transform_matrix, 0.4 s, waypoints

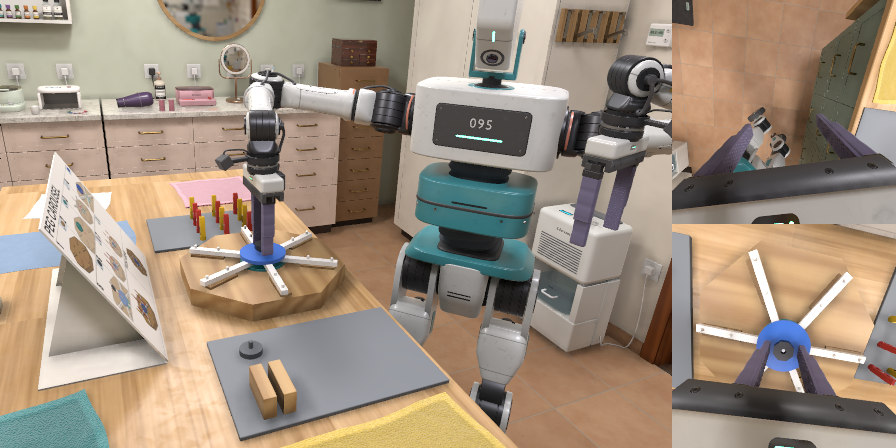R 421 -386 961, 0 0 -100, -65 -76 0, 49. L 364 248 1107, 0 0 -100, 89 -45 0, 115. Base. Camera 1314 146 1442, -86 -35 -38, -39 92 5
right matrix: 0.759 -0.651 0.002 0.421 -0.651 -0.759 -0.003 -0.386 0.003 0.001 -1.000 0.961; gripper: 0.049
left matrix: 0.448 0.894 0.005 0.364 0.894 -0.448 0.002 0.248 0.004 0.003 -1.000 1.107; gripper: 0.115
base: 0.000 0.000 0.000

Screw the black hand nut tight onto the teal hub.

right matrix: 0.749 -0.662 -0.002 0.421 -0.662 -0.749 -0.009 -0.386 0.004 0.008 -1.000 0.961; gripper: 0.023
